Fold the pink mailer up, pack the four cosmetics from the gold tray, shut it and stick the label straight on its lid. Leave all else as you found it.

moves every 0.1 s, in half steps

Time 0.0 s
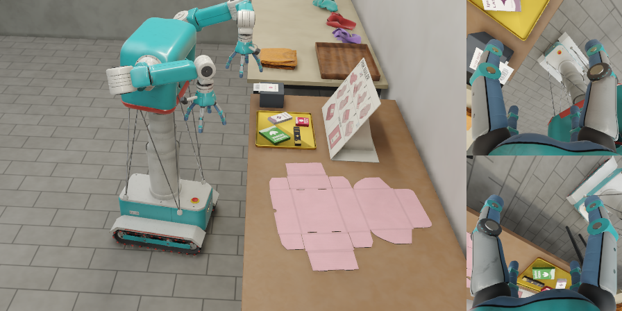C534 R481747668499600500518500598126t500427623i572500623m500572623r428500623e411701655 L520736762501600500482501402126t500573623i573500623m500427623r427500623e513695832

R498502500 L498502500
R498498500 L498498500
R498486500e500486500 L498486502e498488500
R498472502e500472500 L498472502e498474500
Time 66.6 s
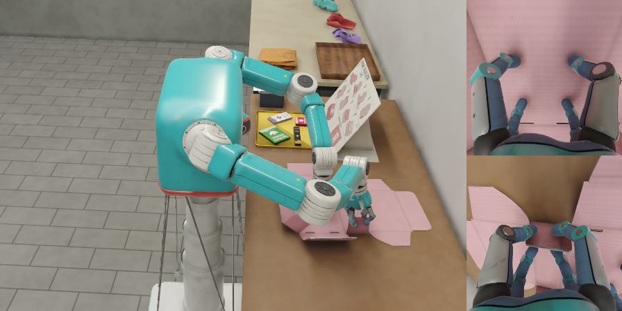C534 R611779569521598501428515568031t500478623i523500623m500522623r478500623e563712508 L582790596500600500568500573084t500549623i549500623m500451623r451500623e568710661

R502504500t500505500i495500500m500495500r505500500
hold
Rt500505500i494500500m500495500r505500500
Rt500505500i494500500m500495500r505500500
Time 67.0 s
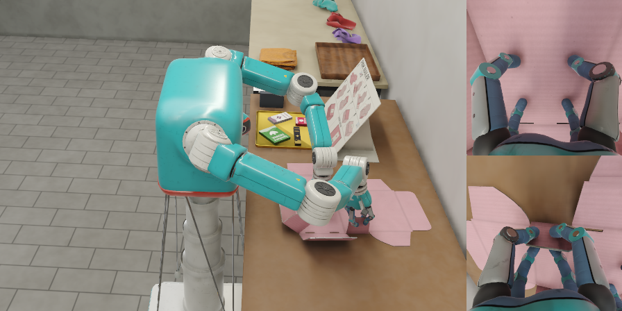C534 R611780569521598501428515568023t500482623i518500623m500518623r482500623e563712508 L582790596500600500568500573084t500549623i549500623m500451623r451500623e568710661

Rt500505500i494500500m500495500r505500500
Rt500505500i494500500m500495500r505500500
Rt500505500i494500500m500495500r506500500 Lr502500502
Rt500506500i494500500m500494500r506500500 Lt500500501
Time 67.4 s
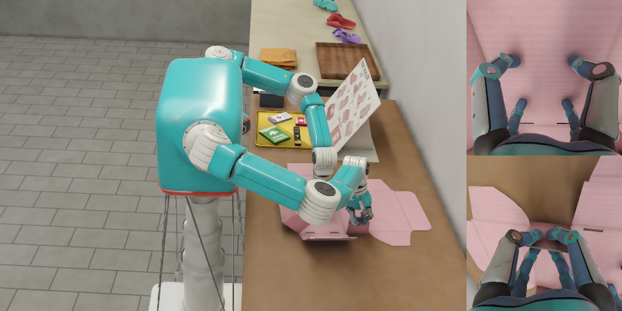C534 R611780569521598501428515568012t500488623i512500624m500513623r487500624e563712508 L582790596500600500568500573084t500549623i549500623m500451623r451500623e568710661

Rt500506500i494500500m500494500r506500500
Rt500506499i493500499m500494499r506500499
Rt500503498i495500497m500496497r505500497 Lr502500501
Rt500507495i489500493m500490493r511500493
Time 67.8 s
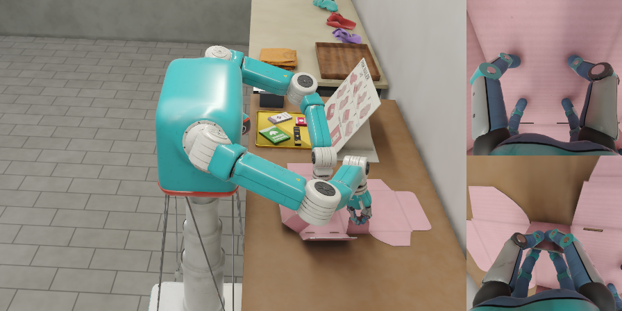C534 R611779569521598501428515568006t500491624i509500624m500510624r490500624e563712508 L582790596500600500568500573084t500549624i549500623m500451623r451500624e568710661

R502504500t500511493i484500489m500484490r516500489
Rt500512493i483500489m500483490r517500489
Rm500484491 Lt500500499
Rm500485491r516500491
Li487500501
hold
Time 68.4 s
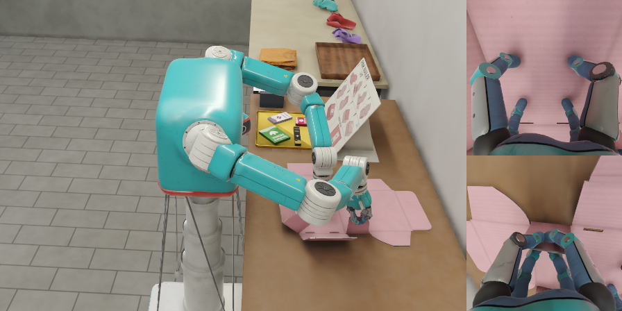C534 R611780569521598500428515568003t500492623i508500623m500508623r492500623e563713508 L582790596500600500568500573084t500549623i549500623m500451623r451500623e568710661

R502502500
R502502502 Lr502500501
hold
hold
hold
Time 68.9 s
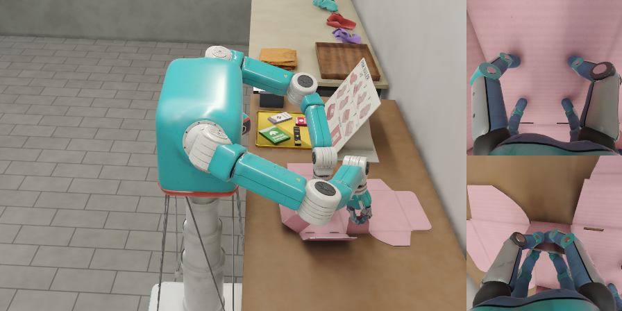C534 R611780569521598500428515568003t500492623i508500623m500508623r492500623e563713509 L582790596500600500568501573084t500549623i549500623m500451623r451500623e568710661

R502502500
hold
hold
R496498500
R490494499500500498500
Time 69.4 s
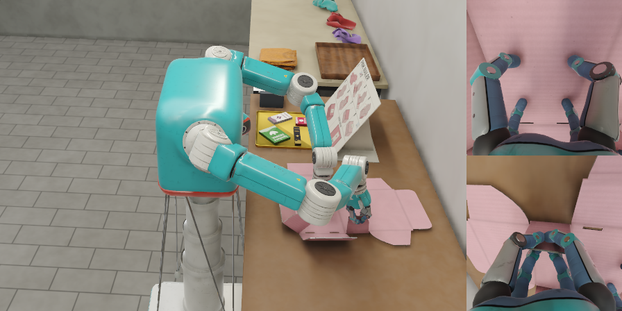C534 R610779569521598500428515568003t500492623i508500623m500508623r492500623e563712508 L582790596500600500568501573084t500549623i549500623m500451623r451500623e568710661

R484490499500500496500e497486486 Lr502500501
R478488499502500496500 Li486500501
R472488500502500496500
R466488500500500496500
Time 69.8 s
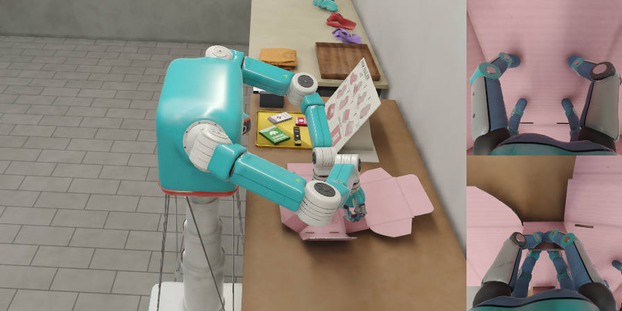C534 R606777569525597501429518568003t500492623i508500623m500508623r492500623e562711505 L582790596499600500568501573084t500549623i550500623m500451623r451500623e568710661

R460490500500500496500 Lr502500501
R456494500500500494500
R456500500500500496500
R456506500500500496500
